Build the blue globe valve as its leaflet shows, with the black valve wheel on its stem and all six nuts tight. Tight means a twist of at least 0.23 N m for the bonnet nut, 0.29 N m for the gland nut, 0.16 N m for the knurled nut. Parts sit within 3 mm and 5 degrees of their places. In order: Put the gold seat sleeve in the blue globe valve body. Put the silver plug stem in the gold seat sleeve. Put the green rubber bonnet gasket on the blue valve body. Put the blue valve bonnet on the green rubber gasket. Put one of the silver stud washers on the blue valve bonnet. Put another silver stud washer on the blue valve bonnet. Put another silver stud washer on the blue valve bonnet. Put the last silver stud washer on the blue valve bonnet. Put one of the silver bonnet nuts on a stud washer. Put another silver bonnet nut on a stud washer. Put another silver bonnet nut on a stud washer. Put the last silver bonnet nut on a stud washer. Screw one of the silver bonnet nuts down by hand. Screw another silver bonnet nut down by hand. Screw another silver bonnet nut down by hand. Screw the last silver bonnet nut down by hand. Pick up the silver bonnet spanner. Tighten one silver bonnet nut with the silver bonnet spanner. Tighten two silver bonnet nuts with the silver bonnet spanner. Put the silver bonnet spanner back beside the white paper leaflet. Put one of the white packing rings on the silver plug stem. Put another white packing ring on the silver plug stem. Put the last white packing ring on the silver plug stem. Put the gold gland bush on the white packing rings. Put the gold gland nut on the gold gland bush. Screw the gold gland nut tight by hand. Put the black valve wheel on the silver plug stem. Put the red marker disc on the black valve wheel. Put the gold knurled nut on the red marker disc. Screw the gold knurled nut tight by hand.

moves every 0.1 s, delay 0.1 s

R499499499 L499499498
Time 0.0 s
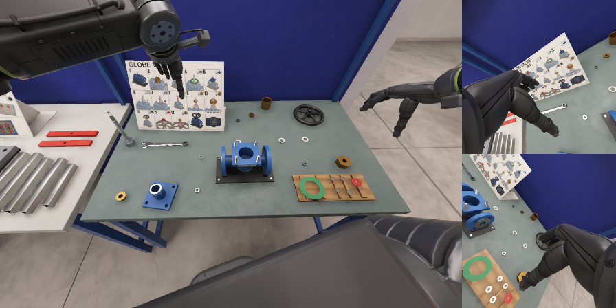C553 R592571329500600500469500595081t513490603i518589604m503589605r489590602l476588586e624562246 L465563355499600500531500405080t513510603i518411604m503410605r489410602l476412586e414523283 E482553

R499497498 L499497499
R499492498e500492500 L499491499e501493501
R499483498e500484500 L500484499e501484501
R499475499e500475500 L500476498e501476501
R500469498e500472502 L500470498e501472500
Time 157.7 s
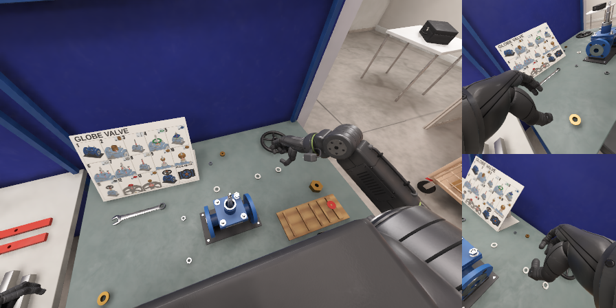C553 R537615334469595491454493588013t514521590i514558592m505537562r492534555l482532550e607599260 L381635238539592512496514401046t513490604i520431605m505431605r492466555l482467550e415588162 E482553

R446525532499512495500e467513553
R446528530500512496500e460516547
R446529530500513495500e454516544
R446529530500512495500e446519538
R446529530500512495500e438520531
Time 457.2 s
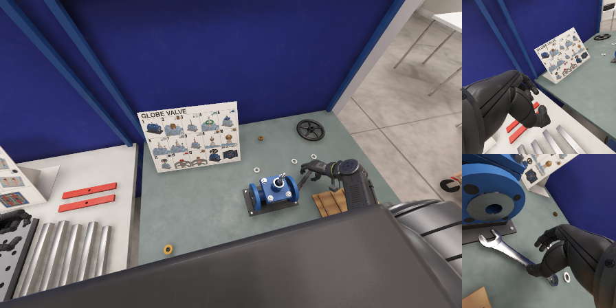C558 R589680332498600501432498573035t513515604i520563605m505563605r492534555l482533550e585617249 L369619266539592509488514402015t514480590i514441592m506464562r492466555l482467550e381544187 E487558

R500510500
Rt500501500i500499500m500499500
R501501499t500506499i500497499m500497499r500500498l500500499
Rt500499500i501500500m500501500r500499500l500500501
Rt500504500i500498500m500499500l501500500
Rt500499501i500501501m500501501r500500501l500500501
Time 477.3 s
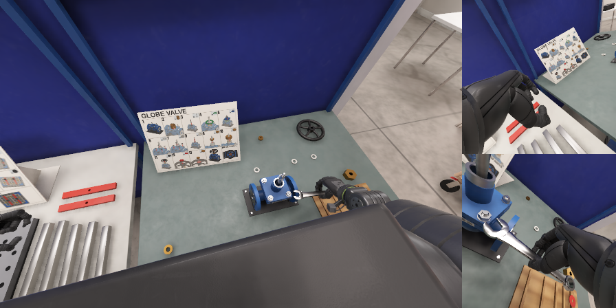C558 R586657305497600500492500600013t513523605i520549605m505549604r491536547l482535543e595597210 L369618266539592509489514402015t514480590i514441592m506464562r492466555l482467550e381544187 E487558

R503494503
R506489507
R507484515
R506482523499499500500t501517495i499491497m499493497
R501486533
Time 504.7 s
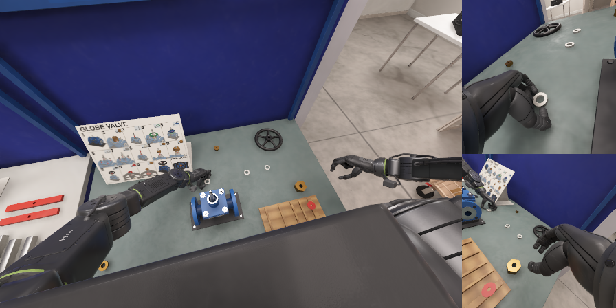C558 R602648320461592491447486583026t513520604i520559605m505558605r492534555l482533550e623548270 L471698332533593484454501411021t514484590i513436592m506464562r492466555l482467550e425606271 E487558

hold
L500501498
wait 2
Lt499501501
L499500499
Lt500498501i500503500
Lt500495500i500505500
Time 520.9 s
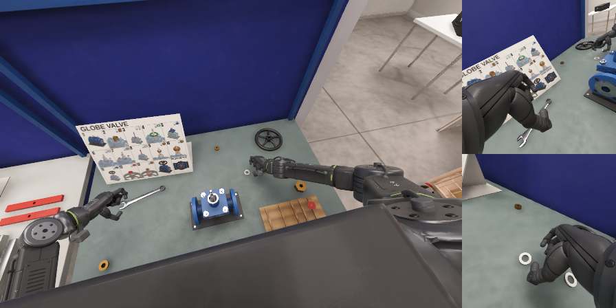C558 R526688345463593493478498598022t513516590i513563591m505537562r492534556l482533550e591600289 L409648290539592509488514402024t514486591i513435591m506464562r492466555l482467550e413610194 E487558

hold
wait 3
R493505499
R487511499
R486519500
R489522500
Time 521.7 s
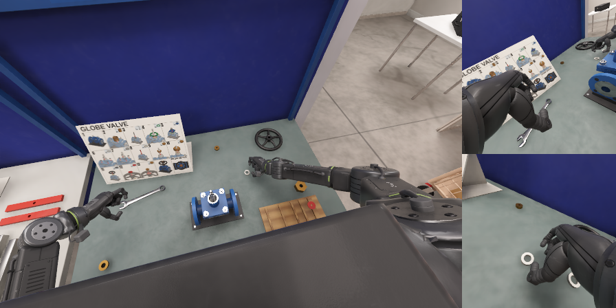C558 R524690345463593493478498598022t513516590i513563591m505537562r492534556l482533550e589601289 L409648290539592509488514402024t514486591i513435591m506464562r492466555l482467550e413610194 E487558

R494522499
R498517498
R500510499
R501504499501500499500
hold
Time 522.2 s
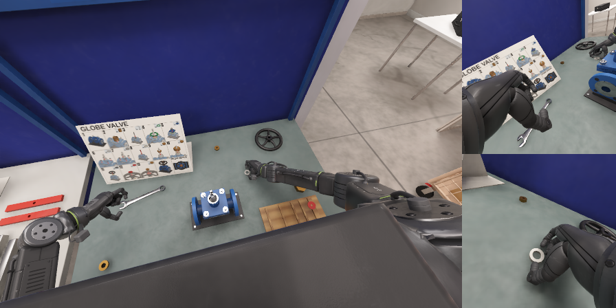C558 R521698345463593493478498598022t513516590i513563591m505537562r492534556l482533550e581607287 L409648290539592509488514402024t514486591i513435591m506464562r492466555l482467550e413610194 E487558

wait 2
R500500499
hold
R500501499
R500501499
R500501499
hold
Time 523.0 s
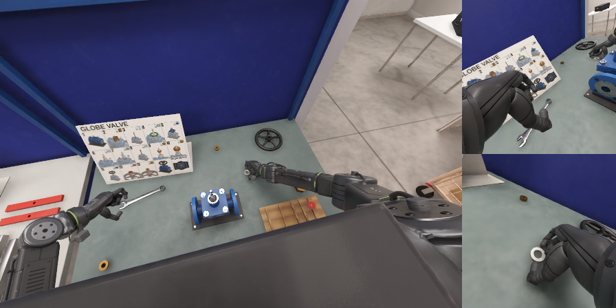C558 R521699345464593494478498598021t513516590i513563591m505537562r492534556l482533550e581608287 L409648290539592509488514402024t514486591i513435591m506464562r492466555l482467550e413610195 E487558

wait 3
R500501499t500499501
Rt501504501i501495500
hold
R500500500i501495500
R500500500t500503500i500495500
Ri500495500
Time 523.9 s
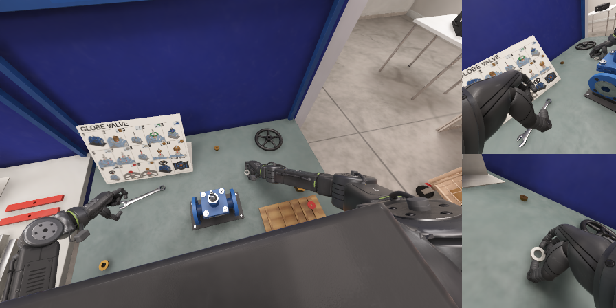C558 R521699345464593493478498598016t514519590i514558591m505537562r492534556l482533550e581608287 L409648290539592509488514402024t514486591i513435591m506464562r492466555l482467550e413610195 E487558

Rt499499500i500499500
Rt499501500i500498499m500500499r500500499l500500499
Rt500503499i501497498m500500497r500500497l501500498
hold
Rt500504499i501495499m500500497r500500498l501500498
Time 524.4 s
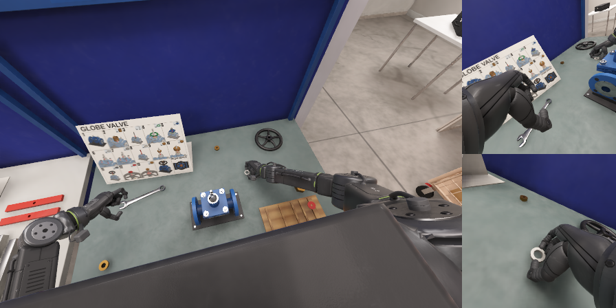C558 R521699345464593494478498598014t514520590i514556591m505537561r492534555l482533549e581608287 L409648290539592509488514402024t514486591i513435591m506464562r492466555l482467550e413610195 E487558

R500496499t499502500i500497500m500500497r500500498l500500498
R501490499r500500498
R501479500500497500500l500501499
R501469500500492501500t500501499i501496498r500501499
R498459497500487501500
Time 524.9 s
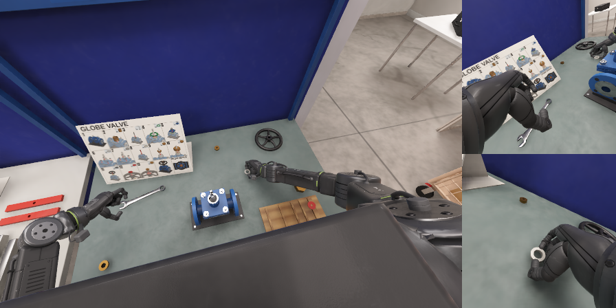C558 R521696345464593494477498597013t514521591i514556592m505537557r492534551l482533546e583606288 L409648290539592509488514402024t514486591i513435591m506464562r492466555l482467550e413610194 E487558

R493453490500482500500
R486450482499479500500t500502499
R481451474499477500500i500496499r500500499l500500499
R477453469499477500500t500503499m500500499
R475454467499477500500i500495498m500500498r500500498
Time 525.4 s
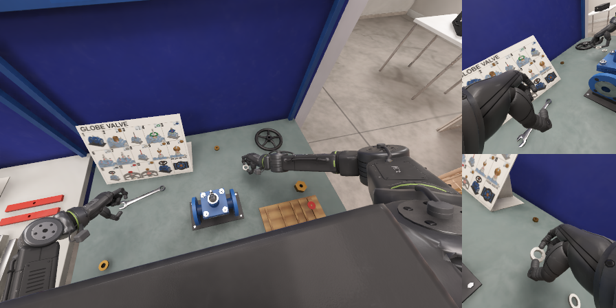C558 R516676340466593485453497588013t514521591i515556592m505537557r492535551l482534546e593589298 L409648290539592509488514402024t514486591i513435591m506464562r492466555l482467550e413610194 E487558

R474455466499477500500l500501499
R474455466499476501500i501495498
R473455466499476500500r500501499e482450532
R473455466499476500500
R473456466499476500500
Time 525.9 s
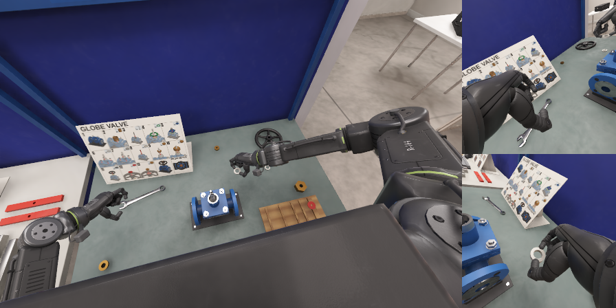C558 R505656326473593475426497567013t514521591i514556592m505537555r492535549l482535544e592571309 L409648290539592509488514402024t514486591i513435591m506464562r492466555l482467550e413610194 E487558

R474456465499476500500
R474456466499477500500
R474457466499477499500
R475461468499479499500
R476466469499480499500
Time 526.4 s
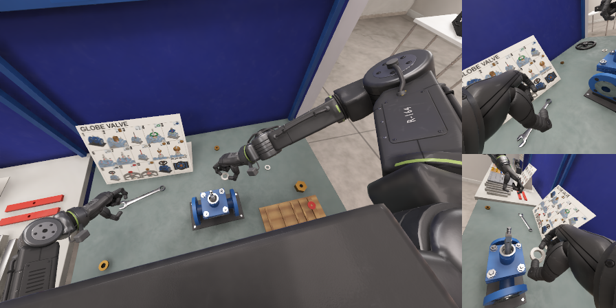C558 R493637311483593467408497538013t514521591i514556592m505537555r492536548l482535544e578549320 L409648290539592509488514402024t514486591i513435591m506464562r492466555l482467550e413610194 E487558

R479478471499483500500
R482493475500486500500
R487505481500490500500t500502499i500496499
R493512489500494500500t500501499i500497499m500500501r500499501l500499500
R497512495l500499501
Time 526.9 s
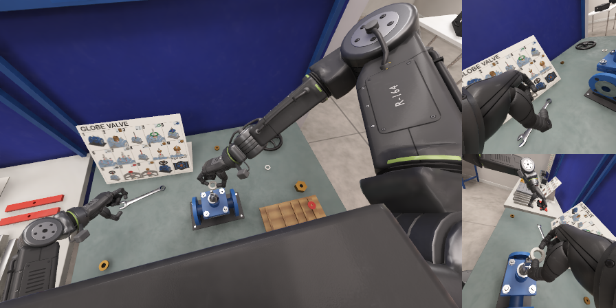C558 R485630300493593464401498515013t514521591i514556592m505537555r492536548l482535544e562537324 L409648290539592509488514402024t514486591i513435591m506464562r492466555l482467550e414610194 E487558

R500509498m500500502r500499502
hold
hold
hold
hold
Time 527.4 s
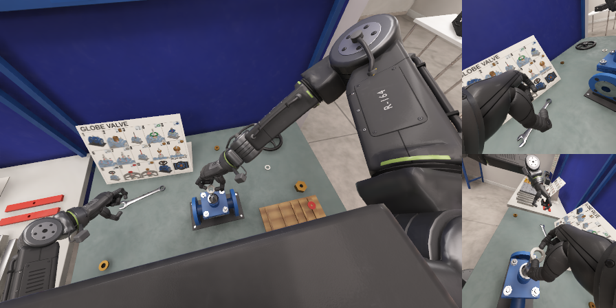C558 R484633298494593463401498513013t514521591i514556592m505537557r492534551l482534545e560541324 L409648290539592509488514402024t514486591i513435591m506464562r492466555l482467550e414610194 E487558

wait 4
R502500499
hold
hold
R501499498
hold
R501499499
R501500499
R500503498
R499507497
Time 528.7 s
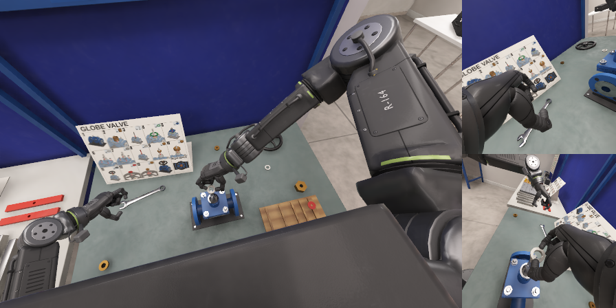C558 R484633298494593463401498513013t514521591i514556592m505537557r492534551l482534545e561541324 L409648290539592509488514402024t514486591i513435591m506464562r492466555l482467550e414610194 E487558

R500512498
R500517499
R501522499
R501525498
R501526499
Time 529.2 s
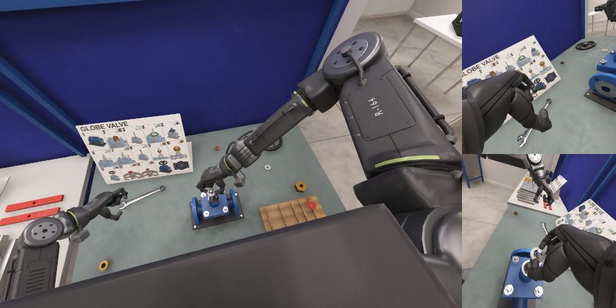C558 R483640298494593463401498513013t514521591i514556592m505537557r492534551l482534545e560547325 L409648290539592509488514402024t514486591i513435591m506464562r492466555l482467550e414610194 E487558

R501526499
R501524499
R501521499
R501517499
R501514499
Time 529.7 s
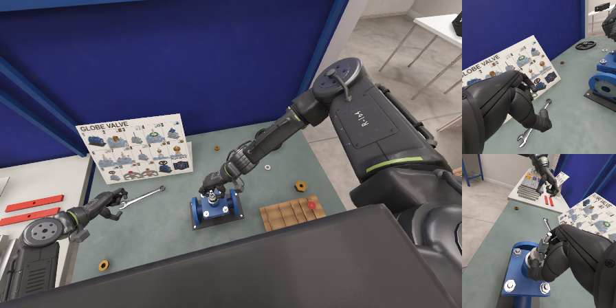C558 R483651298494593463401498513013t514521591i514556592m505537557r492534551l482534545e560557324 L409648290539592509488514402024t514486591i513435591m506464562r492466555l482467550e414610194 E487558

R501509499t500501500i500499500
R501504499t500499500i500501500
Rt500498500i500501500
Rt500498500i500502500
Rt500497500i500502500
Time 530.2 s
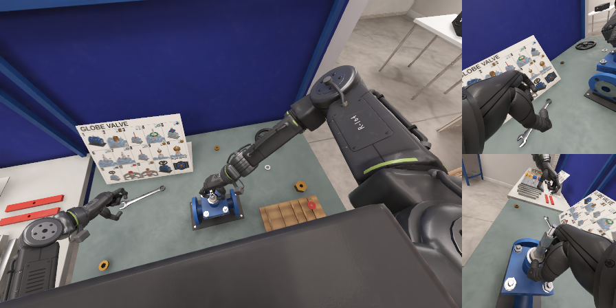C558 R483654298494593463401498513016t514519591i514558592m505537557r492534551l482534545e559561324 L409648290539592509488514402024t514486591i513435591m506464562r492466555l482467550e414610194 E487558

Rt499495500i499506500m500500501r500500501l500500501
Ri499506499m500500503r500500502l501499502
Rm500500504r500499503l501499502
Rl501499502
Rm500500502
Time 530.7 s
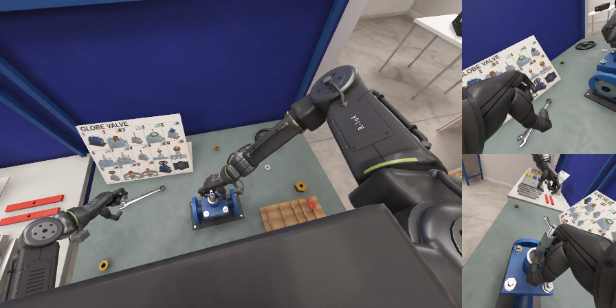C558 R483654298494593463401498513024t514514591i513564591m505537561r492534553l482533548e559561324 L409648290539592509488514402024t514486591i513435591m506464562r492466555l482467550e414610194 E487558

Rr500500502l500500502
Rm500500501
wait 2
R502492512
R505486525t500501499
R511486542500502500500t500503499i500497499m500500499r500500499
R519491551500505500500t500502500i500499500m500500501r499500500
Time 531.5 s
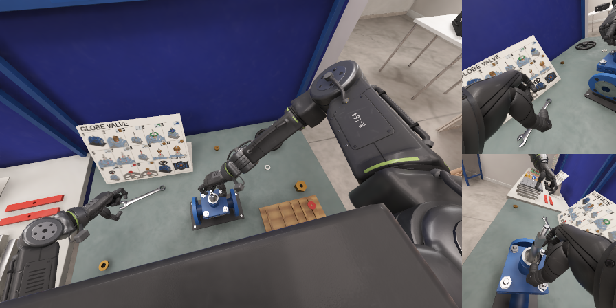C558 R484652301493593463401498513024t514514591i513565591m505537562r492534555l482533550e558557325 L409648290539592509488514402024t514486591i513435591m506464562r492466555l482467550e414610194 E487558

R533503549500514500500t500502500i500498500m499500500
R545514541500523500500t500500501i500500501m500500501r500500501
R555522534500529500500t500499500
R558525531500531500500t500499500
R559526529500532500500
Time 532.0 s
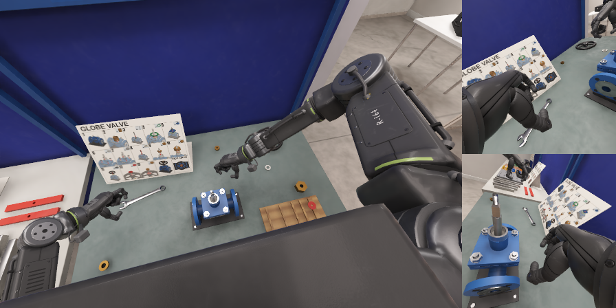C558 R498654321485593465407498536021t514516591i514563592m505537563r492534556l482533550e572556322 L409648290539592509488514402024t514486591i513435591m506464562r492466555l482467550e414610194 E487558

R558527528500532500500
R557527529501533499500
R557527530501533499500
R558527530501533499500
R558527530501532500500
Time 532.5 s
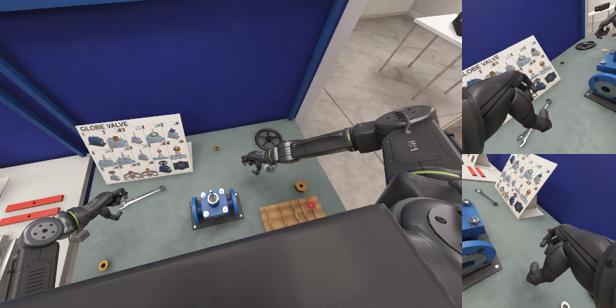C558 R522666335470592476434499575022t513515591i514563592m505537563r492534556l482533550e597573305 L409648290539592509488514402024t514486591i513435591m506464562r492466555l482467550e413610194 E487558

R556529529501532500500
R553533527501532500500
R545537523501531500500
R535540517501528500500
R523538510501521499500
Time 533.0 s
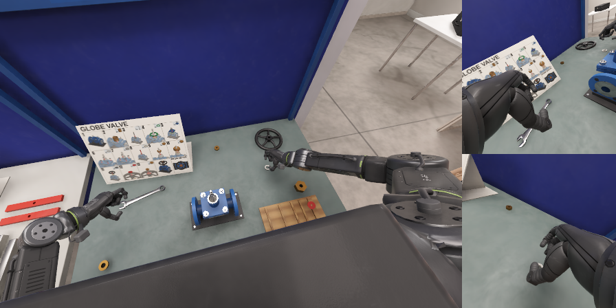C558 R545679348463592492476499597022t513515591i514563592m505537563r492534556l482533550e603589287 L409648290539592509488514402024t514486591i513435591m506464562r492466555l482467550e413610194 E487558

R513532504500513499500
R504521501
R500512500
R499505500501501500500
hold
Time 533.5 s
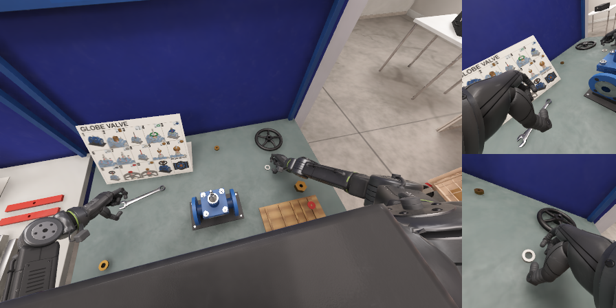C558 R551692351462593499495499600022t513515591i514563592m505537563r492534556l482533550e596600281 L409648290539592509488514402024t514486591i513435591m506464562r492466555l482467550e413610195 E487558

hold
hold
hold
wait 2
R499499499
hold
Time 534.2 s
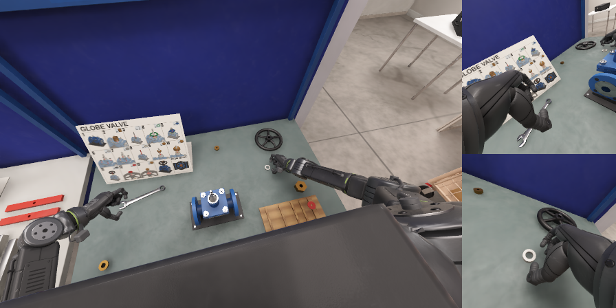C558 R551692351462593500495498600022t513515591i514563592m505537563r492534556l482533550e596601281 L409648290539592509488514402024t514486591i513435591m506464562r492466555l482467550e413610194 E487558

hold
hold
R493506501
R488513503
R488517503
R493516502
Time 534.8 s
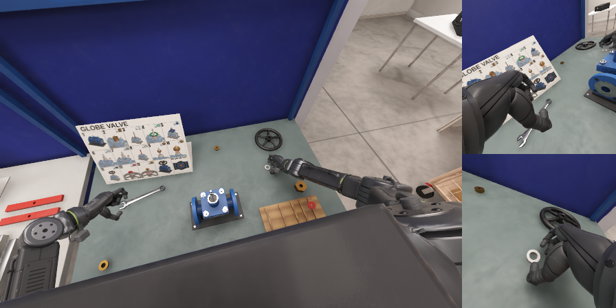C558 R548695352462593500495499600022t513515591i514563592m505537563r492534556l482533550e593603281 L409648290539592509488514402024t514486591i513435591m506464562r492466555l482467550e413610195 E487558

R498510500
hold
hold
hold
hold
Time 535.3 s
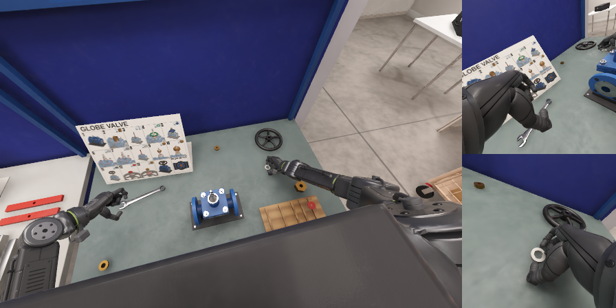C558 R547698352462593500495498600022t513515591i514563592m505537563r492534556l482533550e589605283 L409648290539592509488514402024t514486591i513435591m506464562r492466555l482467550e413610194 E487558

hold
R500500499
R500501499
R500501499
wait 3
R500501499
Ri500500499
hold
Rt500503500i500497500
R500500500t500505501i500496501
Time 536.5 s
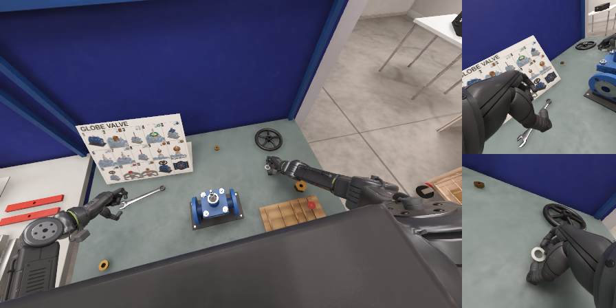C558 R547699352462593500495499600021t514516590i514563591m505537563r492534556l482533550e589606283 L409648290539592509488514402024t514486591i513435591m506464562r492466555l482467550e413610195 E487558

Ri500496501
Ri501495500
Ri501495500
Rt500502500i501495500
Rt500500499i500498499m500500499r500500499
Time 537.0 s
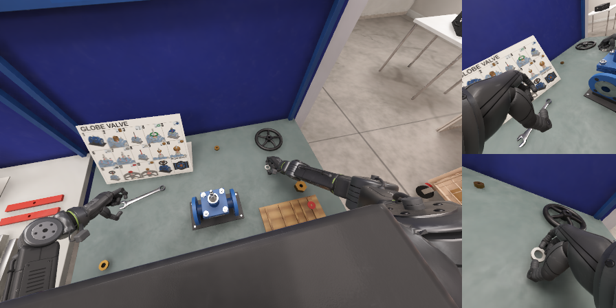C558 R547699352462593500495499600015t514519591i515557592m505537563r492534556l482533550e589605283 L409648290539592509488514402024t514486591i513435591m506464562r492466555l482467550e413610195 E487558

Rt499503499i500497498m500500497r500500498l500500498
Rr500500497
R500500499t500504499i501496498m500500497l501500498
Rt500504499i501495498m500500497r500500498l501500498
Rr500500498
R500499499m500500497r500500498l500500498
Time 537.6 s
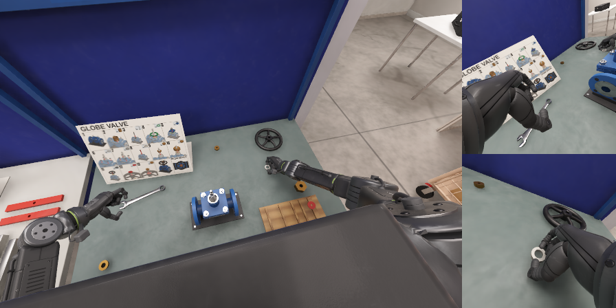C558 R547699352462593500495499600013t514521590i515556591m505537558r492533552l483533547e589606283 L409648290539592509488514402024t514486591i513435591m506464562r492466555l482467550e413610195 E487558

R500493499r500500498
R501486499t500502499i501495499m500500498l500501499
R501474499501496500500t500501499i501496499r500501499
R500466498500491500500i500496499m500500501
R494457491500486500500
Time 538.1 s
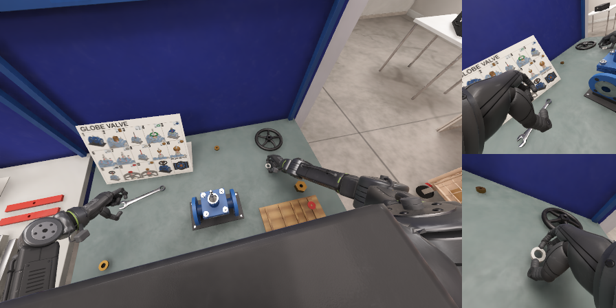C558 R547693352463593499493498600013t515521591i515556592m505537555r492534550l482534545e592603282 L409648290539592509488514402024t514486591i513435591m506464562r492466555l482467550e413610194 E487558

R488454482500483500500t500502499
R479454471499480501500i501495498
R473456463499478501500t500503499m500500499r499501500
R470458457499477501500r499501499
R468460455499477501500m500501498l500501499
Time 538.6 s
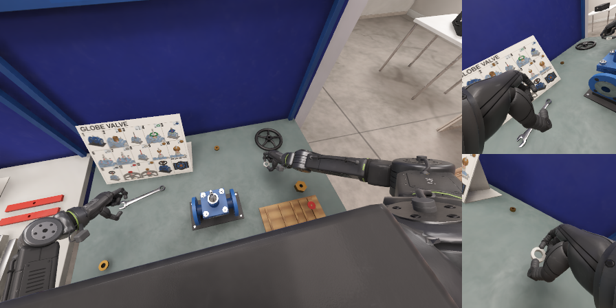C558 R540674342465593490466498594013t515521591i514556592m505537556r492535550l482534545e605587286 L409648290539592509488514402024t514486591i513435591m506464562r492466555l482467550e413610194 E487558

R467461455499477500500
R466462455499477500500r500501499
R466462455499477500500
R465462455499477501500
R466462455499477501500
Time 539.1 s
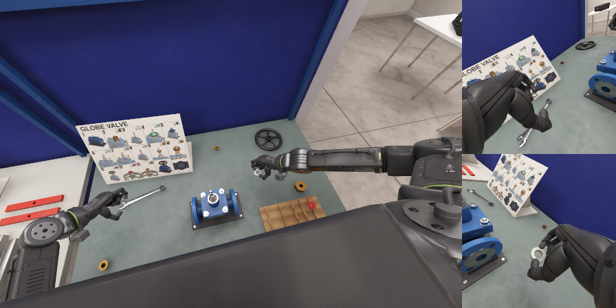C558 R525657323471593479437498577014t515521591i514556592m505538554r491536549l482535544e609575290 L409648290539592509488514402024t514486591i513435591m506464562r492466555l482467550e413610194 E487558

R465462455499477501500
R465462455499477500500e489482521
R465462455499477500500
R465462456499477500500
R463464458499477500500
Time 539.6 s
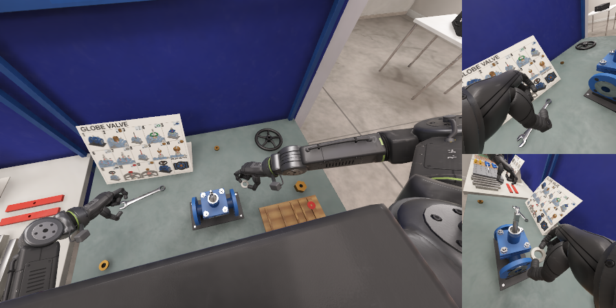C558 R510641304479593470415498552014t515521591i514556592m505538554r491536549l482535544e607567297 L409648290539592509488514402024t514486591i513435591m506464562r492466555l482467550e413610195 E487558

R460468465499478500500
R457473474500480500500
R457483490500482500500e452489538
R460493503500484500500
R466502512500488501500
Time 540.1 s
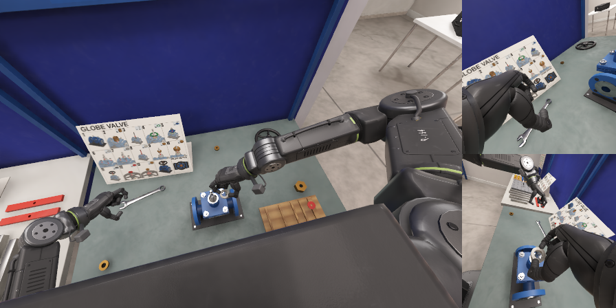C558 R493629293490593465403499524014t515521591i514556592m505538554r491536549l482535544e592564311 L409648290539592509488514402024t514486591i513435591m506464562r492466555l482467550e413610195 E487558

R472508514500491501500
R481511511
R490512506
R496509502
R499505501500500500500
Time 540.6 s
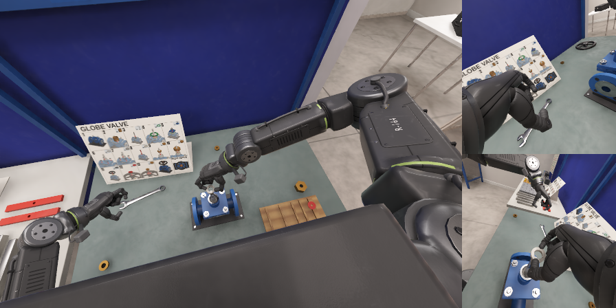C558 R483633298494593463401498513014t515521591i514556592m505538554r491536549l482535544e577562319 L409648290539592509488514402024t514486591i513435591m506464562r492466555l482467550e414610194 E487558

Rt499501499i500496499m500499501r500500501
Rm500499502r500499501l500499501
Rt500501499
Rr500499501l500499501
hold
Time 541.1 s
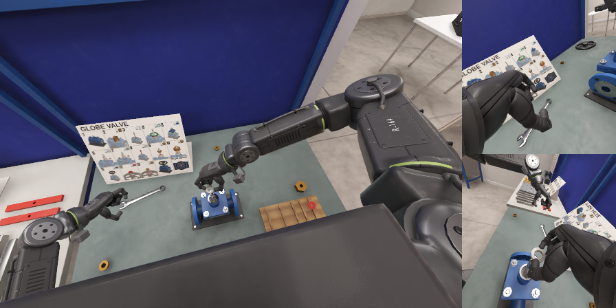C558 R483634298494593463401499513013t514521591i514556592m505537556r491535550l482534545e576562320 L409648290539592509488514402024t514486591i513435591m506464562r492466555l482467550e414610194 E487558

hold
hold
hold
R502500499
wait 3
R502503497
